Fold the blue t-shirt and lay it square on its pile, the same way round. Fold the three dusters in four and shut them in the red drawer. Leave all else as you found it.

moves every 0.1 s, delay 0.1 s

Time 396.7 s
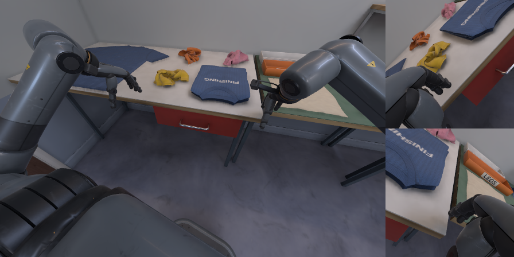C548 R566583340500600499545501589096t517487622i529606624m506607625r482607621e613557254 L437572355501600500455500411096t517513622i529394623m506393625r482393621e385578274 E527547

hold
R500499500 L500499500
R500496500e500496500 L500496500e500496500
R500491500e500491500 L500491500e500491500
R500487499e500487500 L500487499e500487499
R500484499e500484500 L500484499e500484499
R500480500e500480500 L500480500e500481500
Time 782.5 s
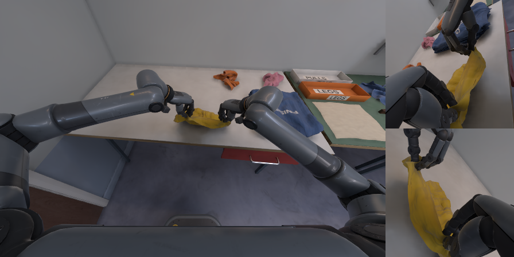C552 R535612349497600506446494584000t517546620i524558625m506558624r487552621e609593263 L491608353506600504416507446000t518456621i525441625m506443625r487449621e393562289 E500552

R499472492501500501500 L499472493501500498500
R499472493501500501500 L499473493
R500472492501500501500 L498473492501500499500
R500471492502500501500 L499472491
R499471491 L499471492501500499500
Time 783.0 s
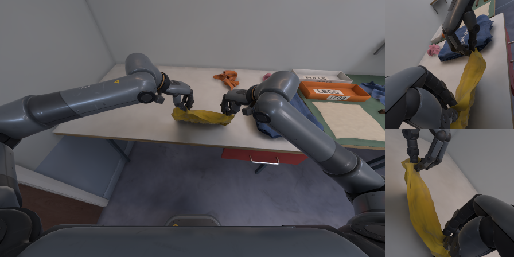C552 R535597345495600509447490584000t517546620i524558625m506558624r487552621e611589265 L491593349508600506416510446000t518456621i525441625m506443625r487449621e390555287 E500552

R499471491 L499472492
R499471492501500501500 L498472492500500499500e495485496
R499471492e501496504 L499472491500501499500e496484495
R500470491e501490510 L499471490501501499500
R499470491501500500500 L499471490501500499500
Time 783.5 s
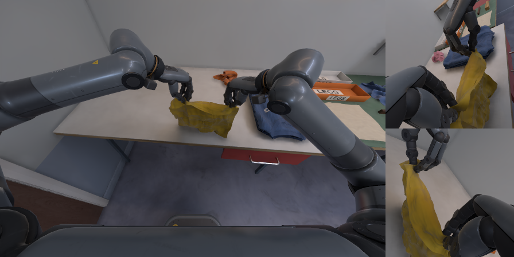C552 R534581340494599511447488584000t517546620i524558625m506558624r487552621e612585268 L491578344510599507416512447000t518456621i525441625m506443625r487449621e388549285 E500552

R499470491 L499471491
R499471491501500501500 L498473492500500499500
R500482494 L499484494
R500494498 L500494498
hold
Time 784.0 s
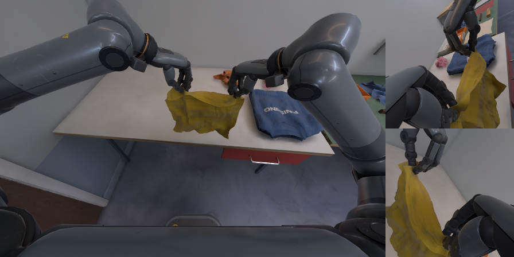C552 R534568337493599512447486584000t517546620i524558625m506558624r487552621e612579274 L490565341512599508417514447000t518456621i525441625m506443625r487449621e387543283 E500552

hold
hold
hold
L499500499
hold
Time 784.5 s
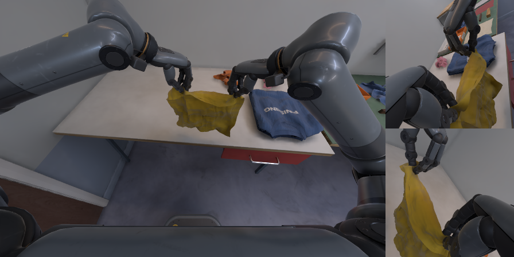C552 R534568337493599512447486584000t517546620i524558625m506558624r487552621e612579274 L490565341512599507417514447000t518456621i525441625m506443625r487449621e387543283 E500552

hold
L500499500
hold
hold
hold
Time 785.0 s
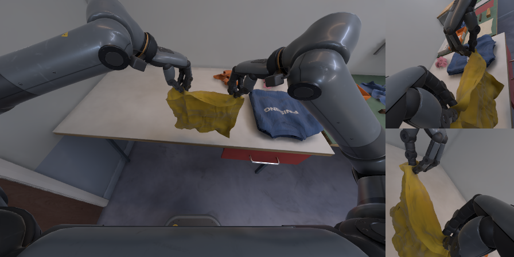C552 R534568337493599512447486584000t517546620i524558625m506558624r487552621e612579274 L490564340512599507417514447000t518456621i525441625m506443625r487449621e387543283 E500552

hold
hold
hold
hold
hold
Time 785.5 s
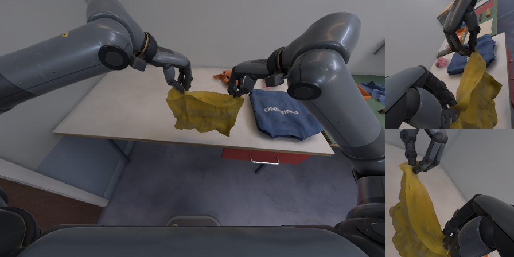C552 R534568337493599512447486584000t517546620i524558625m506558624r487552621e612579274 L490564341512599507417514447000t518456621i525441625m506443625r487449621e387543283 E500552

hold
hold
hold
hold
hold
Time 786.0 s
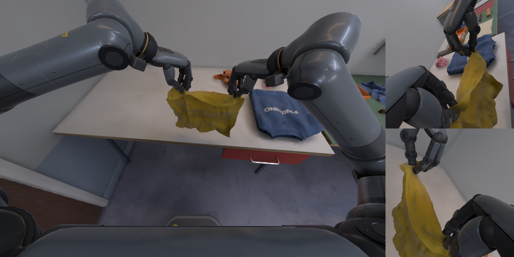C552 R534568337493599512447486584000t517546620i524558625m506558624r487552621e612579274 L490564340512599507417514447000t518456621i525441625m506443625r487449621e387543283 E500552

hold
hold
hold
hold
hold
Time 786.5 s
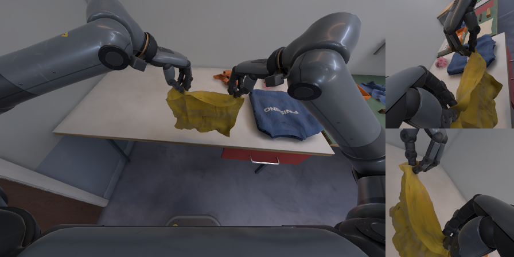C552 R534568337493599512447486584000t517546620i524558625m506558624r487552621e612579274 L490564341512599507417514447000t518456621i525441625m506443625r487449621e387543283 E500552

hold
hold
hold
hold
hold
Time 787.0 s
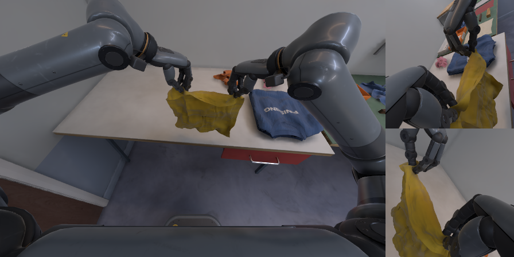C552 R534568337493599512447486584000t517546620i524558625m506558624r487552621e612579274 L490564341512599507417514447000t518456621i525441625m506443625r487449621e387543283 E500552

hold
hold
hold
hold
hold
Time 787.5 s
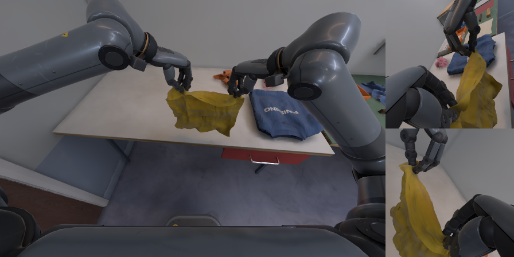C552 R534568337493599512447486584000t517546620i524558625m506558624r487552621e612579274 L490564341512599507417514447000t518456621i525441625m506443625r487449621e387543283 E500552

hold
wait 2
R501510502 L500510502
R501520505 L500520505
R501523508 L501524508e500507501
R501522512 L501522512
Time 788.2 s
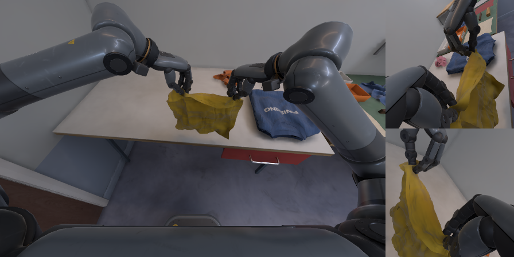C552 R534572338493599512447486584000t517546620i524558625m506558624r487552621e613581272 L490569342512599507416514447000t518456621i525441625m506443625r487449621e387545283 E500552

R502521516499500499500 L501520517500500501500
R502520520498500499500 L502520521499500501500
R502518526498500499500 L503518528499500502500
R503517531 L504518533499500502500
R504517533499500499500 L504518535499500502500
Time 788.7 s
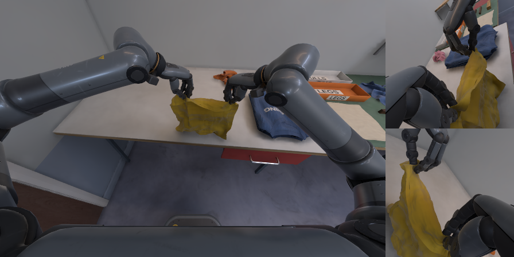C552 R535584349494599509447489584000t517546620i524558625m506558624r487552621e610584273 L491581353509599506416511447000t518456621i525441625m506443625r487449621e393551290 E500552

R504518533498500499500 L504519534499500502500
R503520531 L503521532499500501500
R503522530499500499500 L503522531
R503523529 L503524531500500501500
R503524529 L503525531500500501500
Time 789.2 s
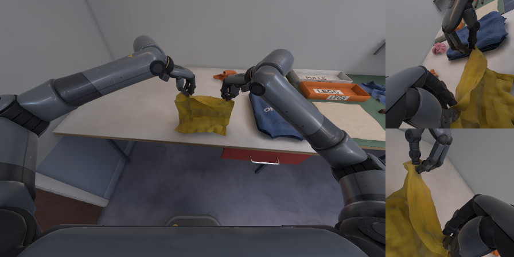C552 R536594364496600506446493584000t517546620i524558625m506558624r487552621e606584278 L493591369507600504416508447000t518456621i525441625m506443625r487449621e401555297 E500552

R503525529500500500500 L504527530
R503526529499500499500 L504528530500499501500e523508512
R503527529 L503529530e525508512
R503526527 L503528528500500500500e526509511
R502516517500501500500 L502518517500500500500
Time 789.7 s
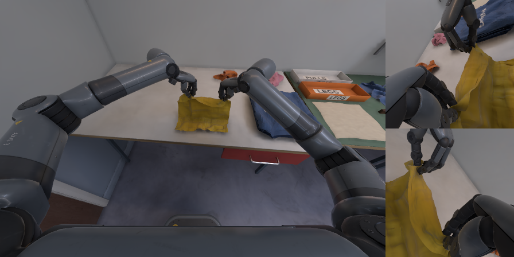C552 R538608380497600505446495584000t517546620i524558625m506558624r487552621e599586285 L495606386505600503416505446000t518456621i525441625m506443625r487449621e414561304 E500552

hold
hold
hold
R500500500
hold
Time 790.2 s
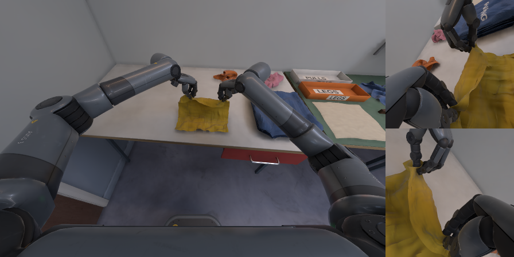C552 R538612384498600505446495584000t517546620i524558625m506558624r487552621e597587287 L495611390505600503416505446000t518456621i525441625m506443625r487449621e418562306 E500552

L500500502
L500500502
hold
hold
hold
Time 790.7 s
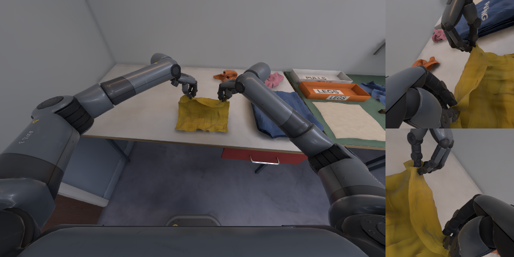C552 R538613384497600505446495584000t517546620i524558625m506558624r487552621e597587286 L495611391505600503416505446000t518456621i525441625m506443625r487449621e419562306 E500552

L499500499
R499499498 L498499497 B502500499
R499499495500499500500 L498499495 B504500498
R499500494 L499500495 B506500497
R499501493 L498501493 B508500495
R498500492 L497500491 B510500494
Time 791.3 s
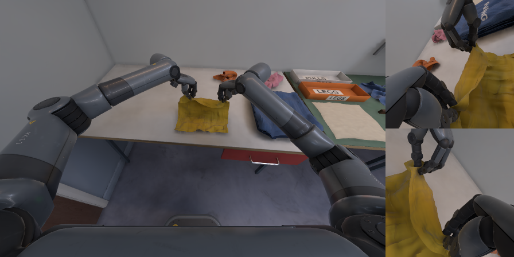C552 R538612382497600505446495584000t517546620i524558625m506558624r487552621e597587286 L495611389505600503416506446000t518456621i525441625m506443625r487449621e417562305 E500552

R496500490 L496500489500499500500 B511500493
R495500489500499500500 L494500487 B512500493
R494500487 L493500486500499500500 B513500493
R493500487500499500500 L492500486500498501500 B515500493
R492500487500498500500 L491500484 B516500492
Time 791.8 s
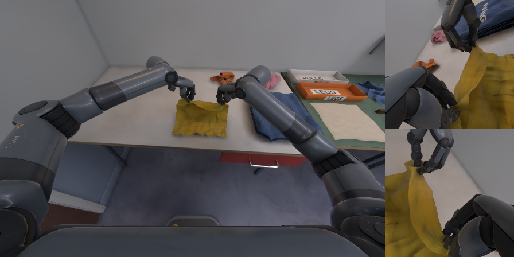C552 R536612377497600505445495583000t517546620i524558625m506558624r487552621e599588283 L492611383505600503417506445000t518456621i525441625m506443625r487449621e410563302 E500552

R492501486 L491500484500499500500 B516500491
R493500485499499500500 L492500484500499500500 B516500491
R492499485500498500500 L492500483500498500500 B516500492
R491500486500498500500 L491500484 B516500492
R491501487 L490501484499499500500 B515500492
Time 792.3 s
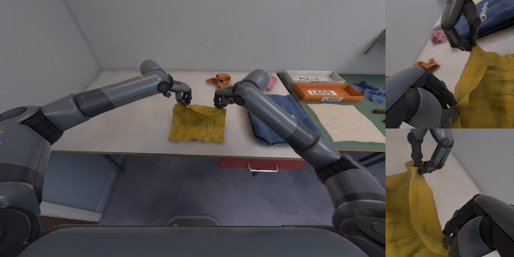C552 R531612369497600505443494582000t517546620i524558625m506558624r487552621e601590279 L488611374504600504418506443000t518456621i525441625m506443625r487449621e402563296 E500552

R492500488500499500500 L491500485499498500500e487495490 B514500492
R493500488500498500500 L492500486 B513500493
R493500488 L492499487500499501500 B512500494
R493500490500498500500 L493499488500499500500 B511500494
R494499492 L493500490500499500500 B509500495
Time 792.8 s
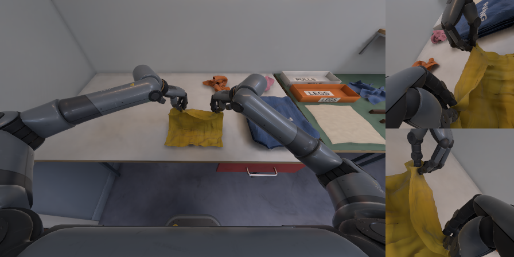C552 R527613362497600505441494580000t517546620i524558625m506558624r487552621e601592277 L483611366504600503420505440000t518456621i525441625m506443625r487449621e395561291 E500552

R495500494 L494501493500499500500 B507500496
R495500495500499500500 L495500494500499500500 B506500497
R496499497 L495499495
R497499499 L496500498500499500500 B502500500
R497500500 L497500499
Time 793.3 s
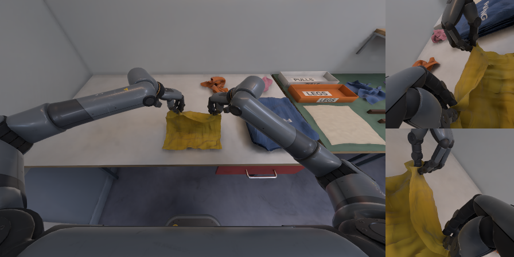C552 R524613359497600505439494579000t517546620i524558625m506558624r487552621e601592277 L480611362504600503421505439000t518456621i525441625m506443625r487449621e391561287 E500552

R498500500500499500500
hold
hold
R500500500
R500501501 L500501501
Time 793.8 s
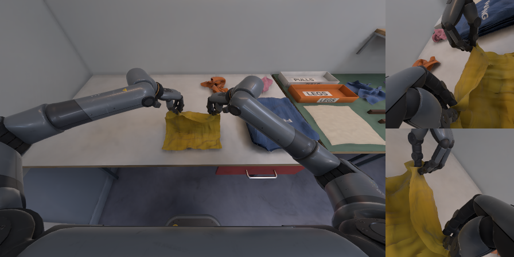C552 R523613359496600504438494578000t517546620i524558625m506558624r487552621e601592277 L480611362504600503422505438000t518456621i525441625m506443625r487449621e391561287 E500552

R500508507 L500508508500499500500
R500515515 L499517516500497500500
R500519519499500499500 L499521519499497501500
R500519519 L499521520499497501500
R501518518499501499500 L500519518500497501500
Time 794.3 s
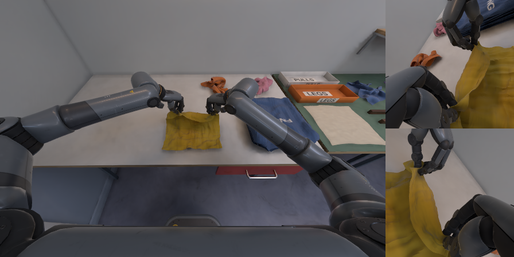C552 R523619366497600504438496578000t517546620i524558625m506558624r487552621e598593279 L479618368503600502424504436000t518456621i525441625m506443625r487449621e394564289 E500552

R501517516 L500518516500497501500
R501516514 L500516515500497501500
R501515514499500499500 L500515515500497501500
R500514514 L500515514499497501500
R500513513499500499500 L499514513499498501500
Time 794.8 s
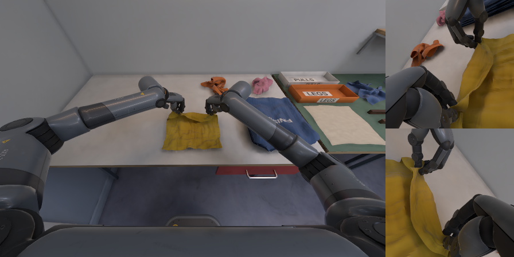C552 R523628374499600502438498579000t517546620i524558625m506558624r487552621e593594283 L479628377502600502427502432000t518456621i525441625m506443625r487449621e400569294 E500552

R500512512499500499500 L500513512499498501500
R501511510499500499500 L500511510499497501500
R501507506 L500507507
hold
hold
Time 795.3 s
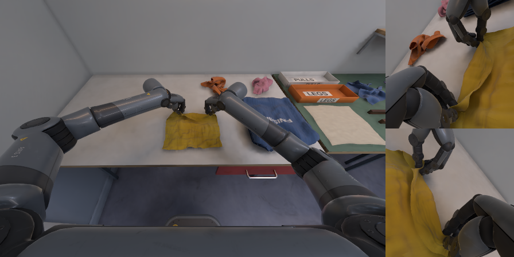C552 R523633379500600500438500579000t517546620i524558625m506558624r487552621e589594287 L479633382500600500430500429000t518456621i525441625m506443625r487449621e406571296 E500552

hold
hold
Lt503480490i499518493m500507496r500497500
L499500500t500499499i500504498m500498499r499492500
R500500500 Lt499515503i501494500m500491500r499488500
Lt499519503i501492500m500491500r499492499
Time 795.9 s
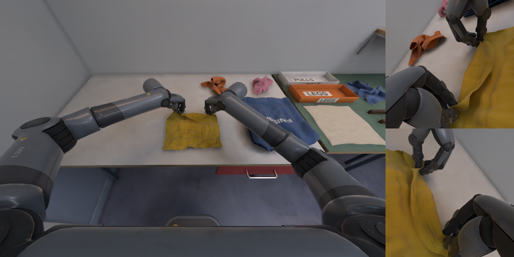C552 R523633379500600500438500579000t517546620i524558625m506558624r487552621e589594287 L479633382500600500430500429000t518456621i525441625m506442625r487446621e406571297 E500552

Lt499518502i501491500m500493500r499491500
Lt500507501i500496500
Lt500501500i500499500
Li500501500r500499500
hold
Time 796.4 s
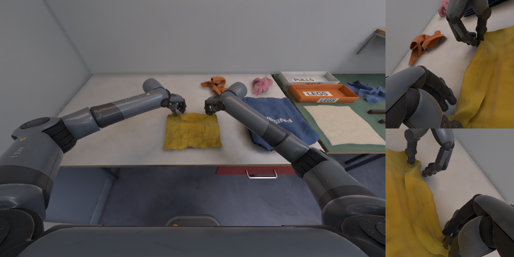C552 R523633379500600500438500579000t517546620i524558625m506558624r487552621e589594287 L479633382500600500430500429025t517474623i525433625m506432624r486433621e406571297 E500552

hold
L500499500
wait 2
L499498500t500503500i500497500m500498500r500497500
L499495499500499500500t500506500i501494500m500495500r499494500
L499492499500497500500m500495500
L498488499500496500500
L498483499500496500500
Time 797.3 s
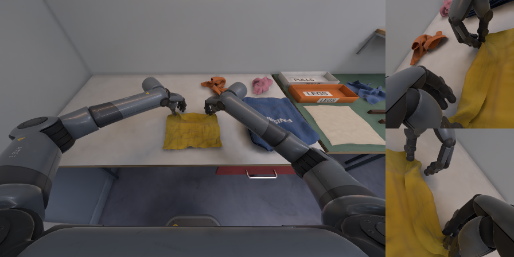C552 R523633379500600500438500579000t517546620i524558625m506558624r487552621e589594287 L479631382500600500431500427034t517479624i526428625m506428624r485428621e405571296 E500552

L497479499500496500500
L497478499500497500500
L498485499500498500500
hold
hold
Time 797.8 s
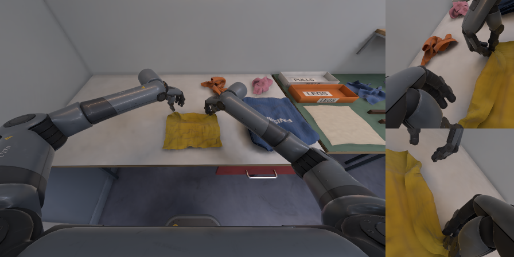C552 R523633379500600500438500579000t517546620i524558625m506558624r487552621e589594287 L478622382501600500436500423036t517479623i526427625m506427624r485427621e402567296 E500552

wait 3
L500500499
hold
hold
L493502495504496498500t500502500i500498500m500498500r500498500
L487504490508492496500
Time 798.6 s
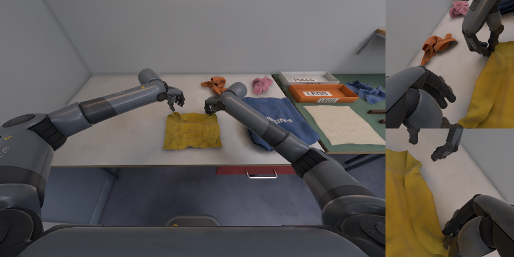C552 R523633379500600500438500579000t517546620i524558625m506558624r487552621e589594287 L477622381501600501436501423036t517480623i526427625m506427624r485427621e402567295 E500552

L485505488509491495500t500502500i500498500m500498500r500498500e477509476
L487505489509491494500e481511477
R500500500 L490507491509491494500
L492508493509491494500
L494508496509491494500
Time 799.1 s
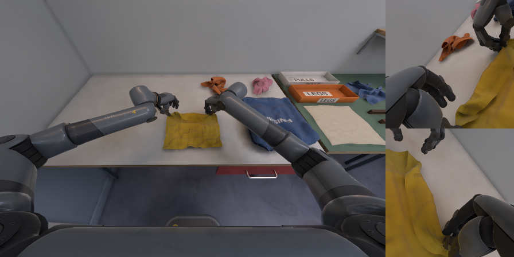C552 R523633379500600500438500579000t517546620i524558625m506558624r487552621e589594287 L471625376509598518451520415040t517482623i526425625m506425624r485424621e392573284 E500552

L495508497509492495500
L497509498507493496500
L499511500506495497500
L500512502505496498500
L500513502505496498500
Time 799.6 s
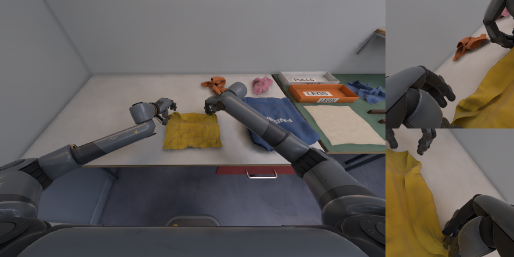C552 R523633379500600500438500579000t517546620i524558625m506558624r487552621e589594287 L470630375514593533464536414040t517482623i526425625m506425624r485424621e393588273 E500552

L500511502505496498500
L500508503505496498500
L501504504
L501502505501499500500
L502500506
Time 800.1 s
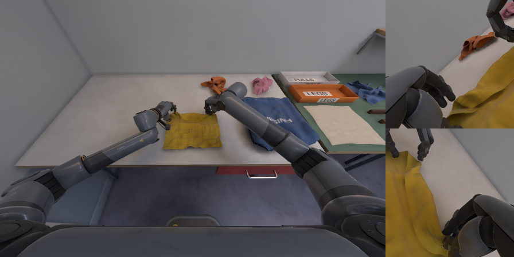C552 R523633379500600500438500579000t517546620i524558625m506558624r487552621e589594287 L470634377515591539469542415040t517482623i526425625m506425624r485424621e396596270 E500552

L502501507
L503500508
L504500508
L503500506
hold
